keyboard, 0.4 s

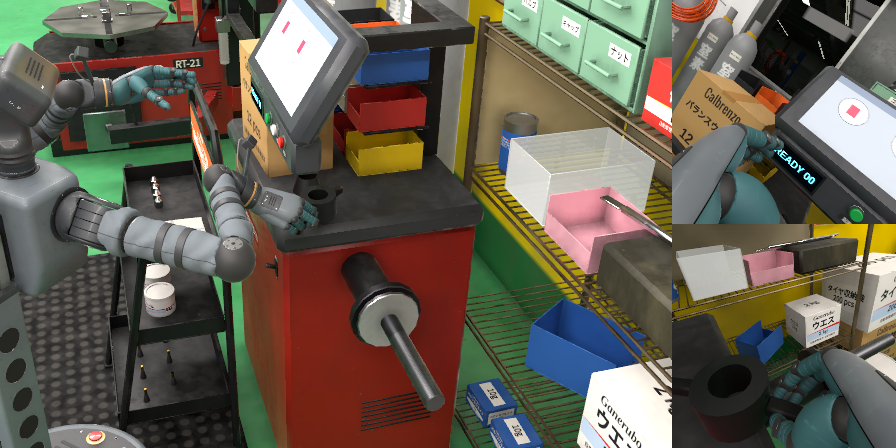R -59 922 1586, 39 74 55, 86 -8 -51, 12, tips 16 39 122, 23 66 125, 4 66 123, -9 30 78, -21 39 59. L -324 663 1666, 94 19 -29, -32 20 -93, 96, tips 15 12 123, 21 -106 124, 4 -106 125, -13 -107 122, -28 -104 102. Camera 1776, 1 51 86, 100 -1 0

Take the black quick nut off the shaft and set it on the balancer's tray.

R> d17 f10 w56 k1 j3 x12
